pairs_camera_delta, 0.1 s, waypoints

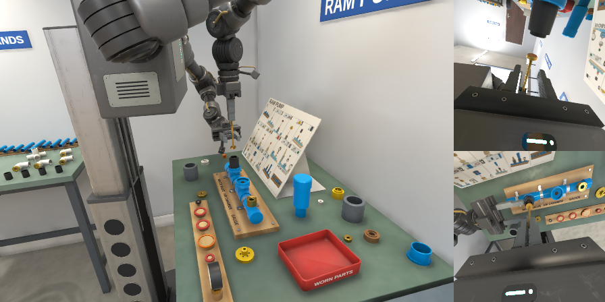R 15 -116 844, 6 92 38, 21 36 -91, 5. L 17 -45 898, 21 29 -94, 97 -14 17, 36. Base. Camera 491, -6 -92 -38

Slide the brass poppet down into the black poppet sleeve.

R: position x=+0 y=+0 z=+0 rotation rx=+0.2 ry=+0.2 rz=+0.1 grip=-5 | L: position x=-2 y=-20 z=+31 rotation rx=+9.2 ry=-1.0 rz=+2.1 | base forward=+0 left=+0 turn_left=+0.0
